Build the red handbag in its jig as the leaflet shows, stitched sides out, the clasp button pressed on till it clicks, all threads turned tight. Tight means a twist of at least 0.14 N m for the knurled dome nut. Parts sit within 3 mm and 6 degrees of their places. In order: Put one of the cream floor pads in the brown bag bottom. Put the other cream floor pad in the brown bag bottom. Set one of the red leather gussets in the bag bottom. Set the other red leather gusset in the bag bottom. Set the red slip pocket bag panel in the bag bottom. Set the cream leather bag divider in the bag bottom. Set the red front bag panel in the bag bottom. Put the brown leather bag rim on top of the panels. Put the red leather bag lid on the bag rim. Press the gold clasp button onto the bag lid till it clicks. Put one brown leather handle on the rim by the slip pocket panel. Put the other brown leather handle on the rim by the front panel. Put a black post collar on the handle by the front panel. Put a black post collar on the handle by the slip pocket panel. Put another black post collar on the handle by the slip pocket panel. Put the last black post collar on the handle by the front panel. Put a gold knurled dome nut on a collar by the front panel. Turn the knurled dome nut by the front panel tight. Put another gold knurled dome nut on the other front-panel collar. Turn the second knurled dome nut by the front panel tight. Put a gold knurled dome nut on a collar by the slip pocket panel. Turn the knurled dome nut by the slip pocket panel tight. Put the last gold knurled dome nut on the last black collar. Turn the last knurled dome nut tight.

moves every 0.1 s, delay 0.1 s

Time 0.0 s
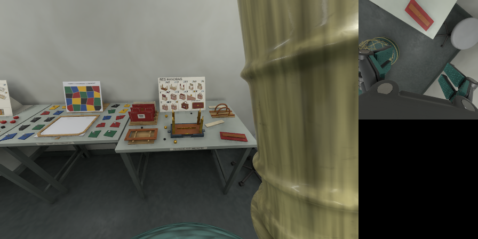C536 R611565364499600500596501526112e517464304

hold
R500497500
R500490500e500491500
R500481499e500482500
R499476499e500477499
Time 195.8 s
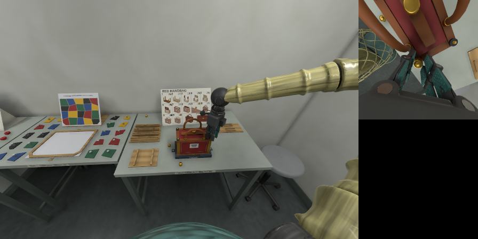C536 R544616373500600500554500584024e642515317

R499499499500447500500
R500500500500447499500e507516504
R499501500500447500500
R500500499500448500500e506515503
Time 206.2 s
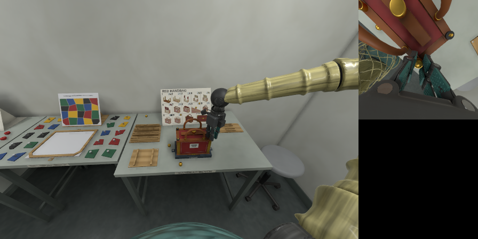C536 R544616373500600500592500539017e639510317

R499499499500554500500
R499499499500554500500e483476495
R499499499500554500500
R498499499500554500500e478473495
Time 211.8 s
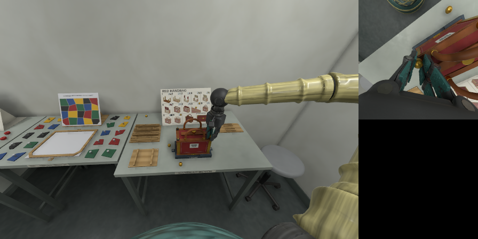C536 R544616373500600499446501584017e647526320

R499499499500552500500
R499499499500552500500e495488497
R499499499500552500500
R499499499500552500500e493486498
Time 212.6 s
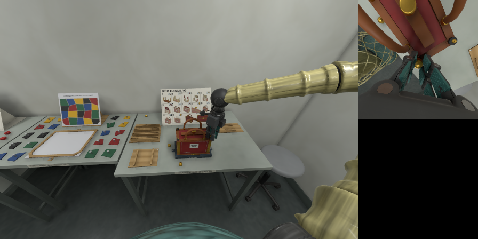C536 R544616373500600500579500561017e642515318

R499499498500552500500
R499499499500552500500e486479496
R498499499499552500500
R498499499499552500500e482476497
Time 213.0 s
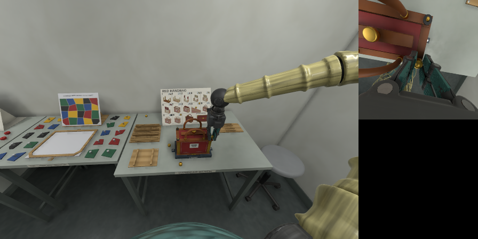C536 R544616373500600501599500487017e636506316

R498499499500553500500
R498499499500553500500e477473495
R498499499500552500500
R498499499500552500500e472472494
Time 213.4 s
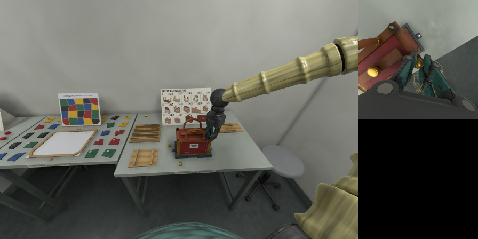C536 R544616373501600500560500420017e627495314

R498499499500552500500
R498498499500552500500e466470493
R498498499500552500500e463471494
R498499499500549500500e462473494
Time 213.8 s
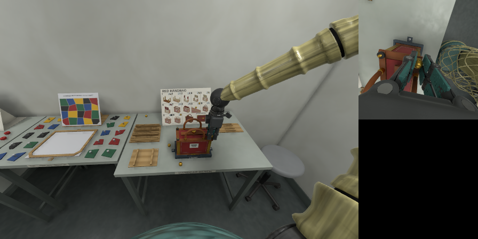C536 R544616373501600500476500403017e610480311

R498498499500530500500
R498498499500510500500
hold
R499499499500500500500
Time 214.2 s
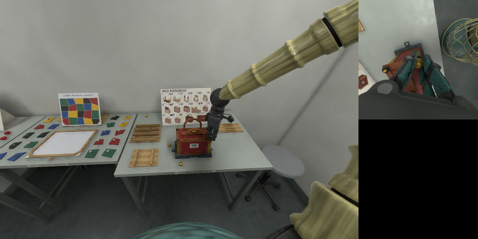C536 R544616373501600500450500413017e603475310

hold
R498499499500496500510
R499499499500477500508e519512503
R499499499500457500500e535523505
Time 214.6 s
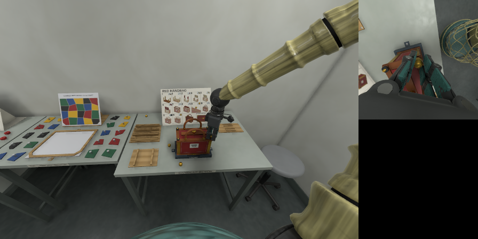C536 R544616373501600500463500407025e607477310

R501500500500449500500e539529506
R500501500500448500500e537531507
R499500500500448500500e534531507
R499500500500448500500e530530506
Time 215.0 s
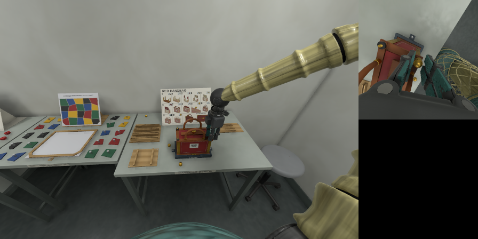C536 R544616372501600500539500408025e623490313

R499500500500447500500e527529506
R500500500500447500500e524528506
R500500500500448500500e522526505
R499500499500448500500e519525505
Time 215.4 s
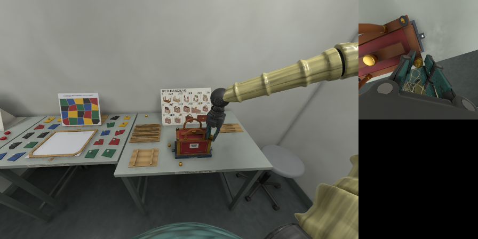C536 R544616373500600500593500464025e634502315

R499500499500448500500e517524505
R499500500501448500500e515523504
R500500500501447500500
R500500499500447500500e510520504
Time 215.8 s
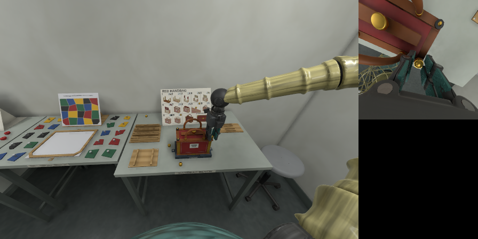C536 R544616373500600500591500541025e640512317

R499500499500448499500e510520505
R499500500500448499500
R499500500500447500500e508516503
R499500500500447500500
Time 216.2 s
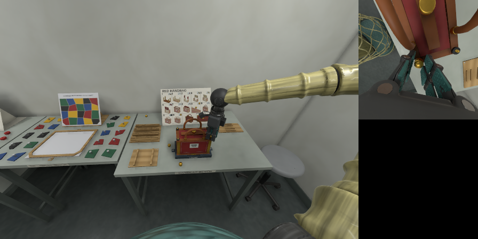C536 R544616373500600500534500594025e644520319

R500500499500448500500e507515503
R500499500500448500500
R500500500500448500500e505513502
R499500499500447500500
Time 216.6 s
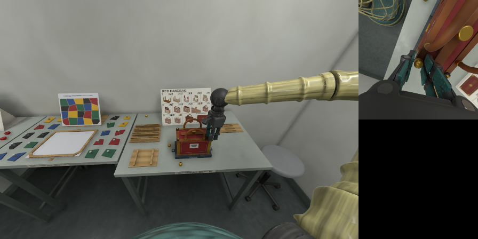C536 R544616373500600499466501594025e646524319

R499500499500447500500e504512503
R500500500500448500500
R500500500500448500500
R500500500500447500500e503510502
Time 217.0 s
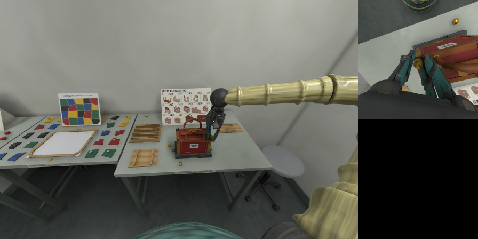C536 R544616373501600499406501533025e648529321

R499499499500447500500
R499500500500451500500
R499500500500470500500e502506501
R499500499500490500500
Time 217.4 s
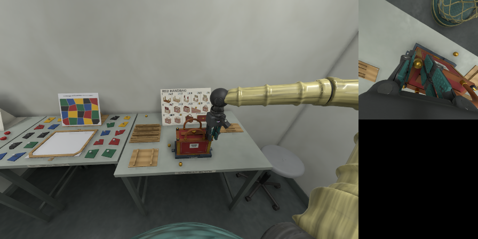C536 R544616373501600499405501470025e649532321

hold
R500499500
hold
hold
R500500500500522500475
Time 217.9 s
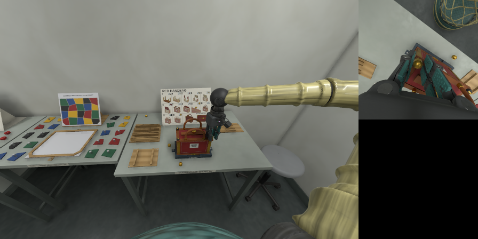C536 R544616373501600499406501467025e649533321

R499500500500544500500
R499499499500552500500e497492499
R499499499500552500500
R499499499500552500500e496491499
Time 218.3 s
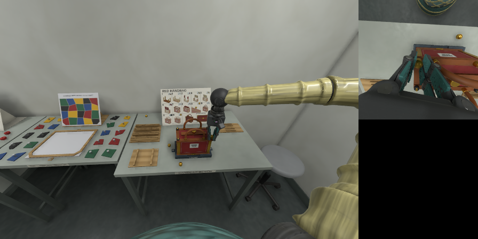C536 R544616373501600499404501528017e649531321

R499499499500553500500
R499499499500553500500e496491498
R499499499500552500500
R499499499500552500500e496489498
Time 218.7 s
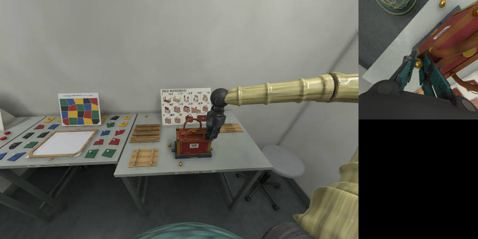C536 R544616373500600500461500592017e647525320

R499499499500553500500
R499499499500553500500e494487497
R499499499500552500500
R499499499500552500500e493485497
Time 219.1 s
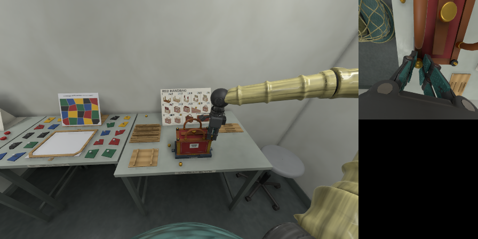C536 R544616373500600500530500596017e645521319

R499499499500553500500
R499499499500553500500e491483497
R499499499500552500500
R499499499500552501500e489481496
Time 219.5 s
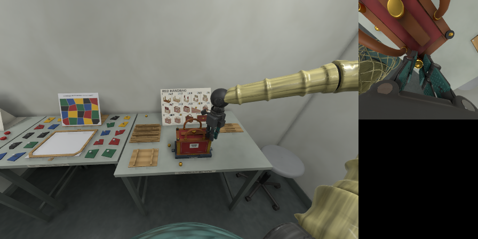C536 R544616373501600500593499537017e640512317

R499499499500553501500e488481496
R499499499500553500500e486479496
R498499499500554500500
R498499499500556500500e480473495
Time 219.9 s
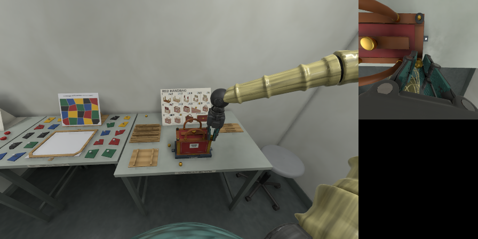C536 R544616373501600501595500469017e635505316

R498499499500556501500
R499499499500556501500e475471494
R499498499500557500500e471470494
R498498499500552500500
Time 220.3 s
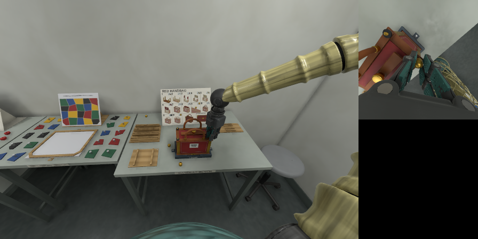C536 R544617373501600501532500405017e623490313

R498498499500532500500
hold
hold
R499498499500504500517
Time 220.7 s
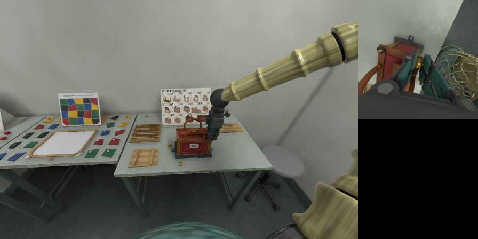C536 R544616373501600501507501400017e617485312

hold
hold
hold
R499501500499501500500
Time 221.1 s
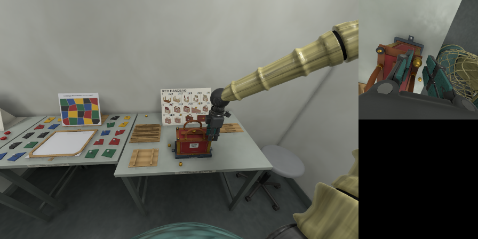C536 R544616373501600501505501400034e617485312

R499495501e505503498
R500484500500499500500e508500491
R500469499500492500500e514499484
R498457499500480500500e521504481
